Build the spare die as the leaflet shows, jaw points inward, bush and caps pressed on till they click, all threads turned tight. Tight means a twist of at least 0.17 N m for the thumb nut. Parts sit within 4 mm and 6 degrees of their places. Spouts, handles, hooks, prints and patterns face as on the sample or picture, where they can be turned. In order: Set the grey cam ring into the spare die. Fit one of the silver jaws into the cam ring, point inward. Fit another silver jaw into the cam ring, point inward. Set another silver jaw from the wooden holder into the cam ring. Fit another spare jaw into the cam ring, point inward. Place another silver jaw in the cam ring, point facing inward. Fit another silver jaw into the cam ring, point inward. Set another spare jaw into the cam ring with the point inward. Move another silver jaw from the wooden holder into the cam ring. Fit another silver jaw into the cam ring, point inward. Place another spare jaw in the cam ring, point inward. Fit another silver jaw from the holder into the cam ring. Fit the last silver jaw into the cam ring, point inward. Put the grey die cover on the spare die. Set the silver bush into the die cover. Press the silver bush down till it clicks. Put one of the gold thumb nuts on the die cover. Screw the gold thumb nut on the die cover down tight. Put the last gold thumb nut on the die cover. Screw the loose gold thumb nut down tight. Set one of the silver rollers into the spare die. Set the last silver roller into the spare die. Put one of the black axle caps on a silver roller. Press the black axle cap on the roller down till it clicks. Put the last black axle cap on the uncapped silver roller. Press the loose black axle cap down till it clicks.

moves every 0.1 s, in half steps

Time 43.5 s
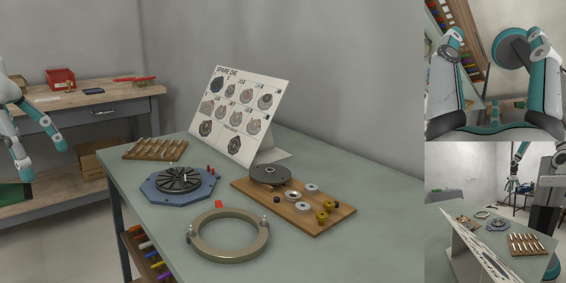C522 R412553366501600501420500561158t500410647i585472647m553573647r447573647l415472647e366409408

R500500502
R492498499500496500500
R482498498500490500500
R474498498500494500500
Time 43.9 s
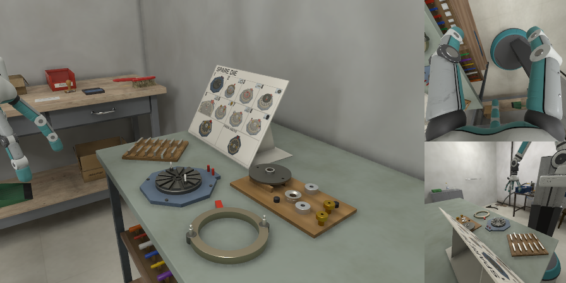C522 R410553366501600502418500558158t500410647i585472647m553573647r447573647l415472647e365409408

R470500497500506500500
R478500498500508500500
R492500499500504500500
hold
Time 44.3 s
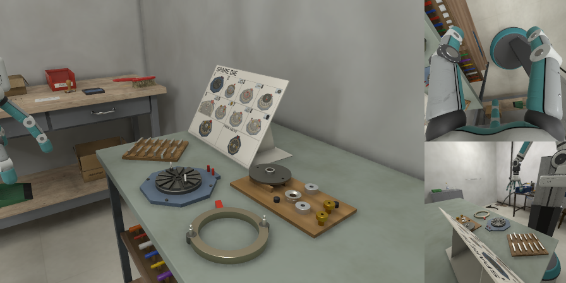C522 R406553366502600502420500560158t500410647i585472647m553573647r447573647l415472647e363408408

hold
R500498502
Rt500498499i502499499m501502499r499502499l498499499
Rt500490495i510497495m506508495r494508495l490497495
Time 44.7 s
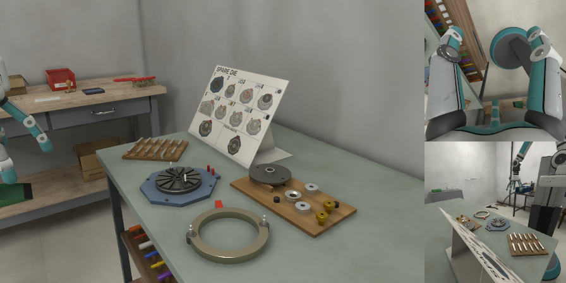C522 R406553366501600502420500560158t500409646i586472646m553573646r447573646l414472646e363408408

Rt500481488i519494489m512516489r488516489l481494489
Rt500477483i523493484m515520484r485520484l477493484
Rt500482485i519494486m512516486r488516486l481494486
hold
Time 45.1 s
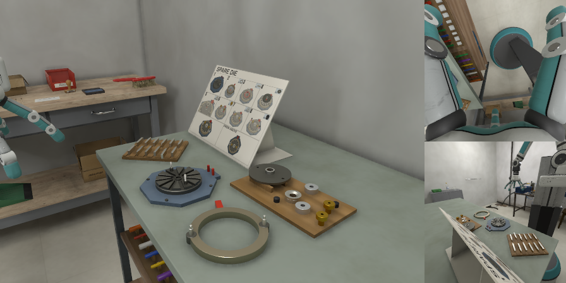C522 R406553366501600502420500560158t500385629i609465632m568593632r432593632l391465632e363408408

hold
Rm501502498r499502498
hold
R514506503498494500500t500504503i496501502m498497502r502497502l504501502
R535516509498486500500t500508507i492502505m495493505r505493505l508502505
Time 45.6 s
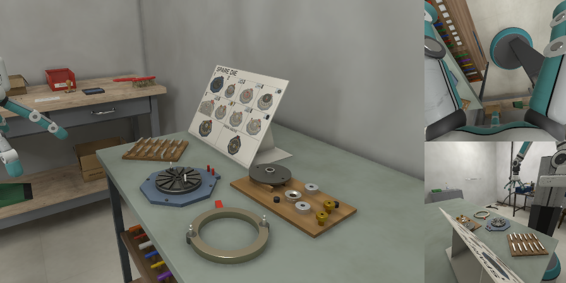C522 R407553366502600501419501559158t500384628i612464630m569595629r431595629l388464630e364408408

R567528516500470500500t500511509i489503507m493491507r507491507l511503507
R592538522500452500500t500511509i489504507m493491507r507491507l511504507
R600542525498434500500t500501501i499500501m499499501r501499501l501500501
R592540524498420498500t500509505i487504507m492489507r508489507l513504507
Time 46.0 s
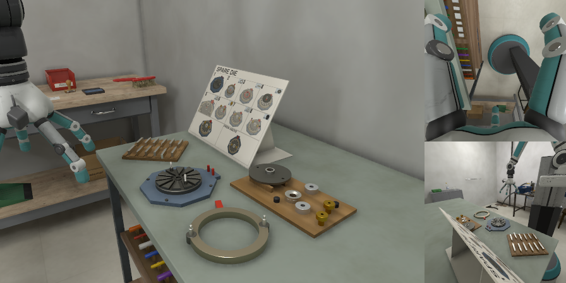C522 R424561369500600501404500529158t500395637i600467637m562586636r438586636l400467637e378414403

R583536521500412498500t500501500i498501501m499498501r501498501l502501501
R579534519500408498500t500504503i495502504m497496504r503496504l505502504
R579534519498408498500t500501502m500500501r500500501
R579534521498410496500t500509504i484505507m491487507r509487507l516505507
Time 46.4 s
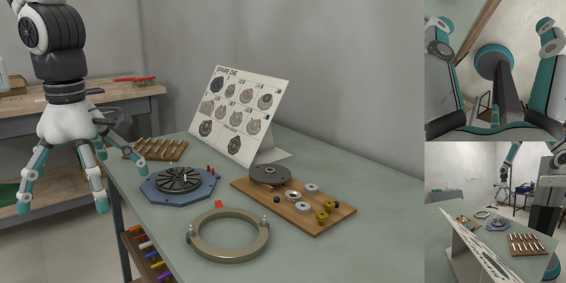C522 R442569373500600501408500462158t500398639i597469640m560582640r440582640l403469640e392422401

R579534521500410498500t500499500i499500501m500499501r500499501l501500501
R579532519500410498500t500504502i495502503m497495503r503495503l505502503
R579532519500410498500t500497499i507498497m504506497r496506497l493498497
R579534521500410498500
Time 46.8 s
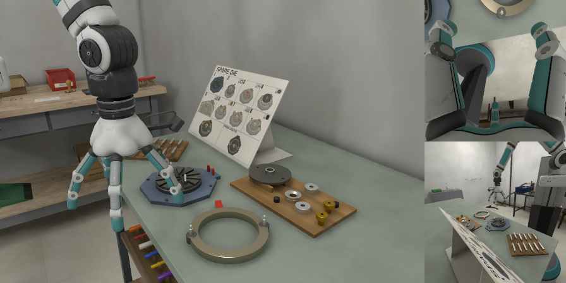C522 R460577377500600501453501412158t500402641i591470643m557577643r443577643l409470643e405432401

R579534521498410498500
R579534519498410498500
R579532519500410498500
R579534519500410498500
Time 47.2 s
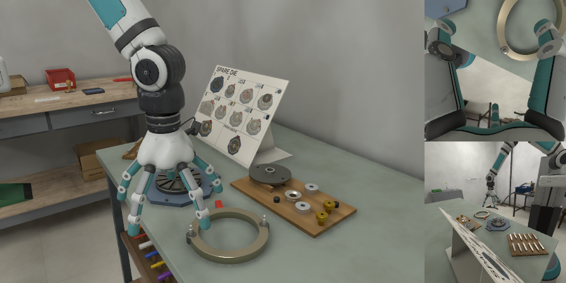C522 R478584381500600501519501402158t500400640i595469641m559581641r441581641l405469641e416444403

R585538521500414498500
R596542524500420500500
R590538522500442500500
R569530518500470498500
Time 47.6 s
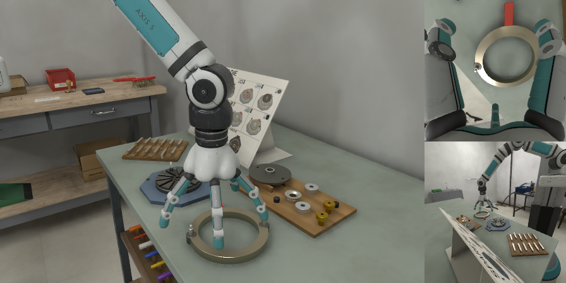C522 R498593386499600501569501428158t500400640i595469641m559581640r441581641l405469641e426462405

R539514509498490496500
R514502503
R500498500500500498500
hold
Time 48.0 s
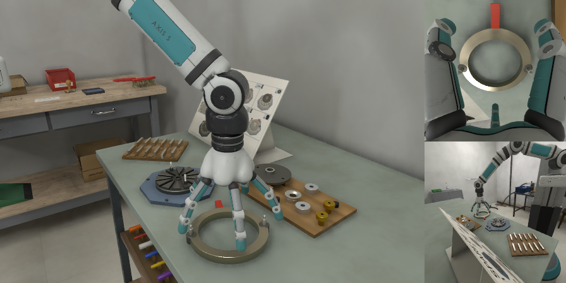C522 R503596387500600500573500431158t500400640i595469641m559581640r441581641l405469641e428467406

hold
R498512498
R500534498
R500542498
